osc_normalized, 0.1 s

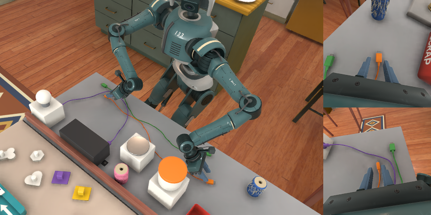R 450 -5 48, 39 -59 -71, -83 -55 0, 25. L 244 612 41, -42 47 -78, 74 67 1, 36. Base. Camera 810 986 1097, -40 -56 -73, -87 47 12

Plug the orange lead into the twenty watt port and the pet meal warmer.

[0.014, -0.026, -0.037, 0.000, 0.000, -0.013, 0.54, -0.010, 0.030, -0.032, 0.012, 0.007, 0.000, 0.35, 0.000, 0.000, 0.000]
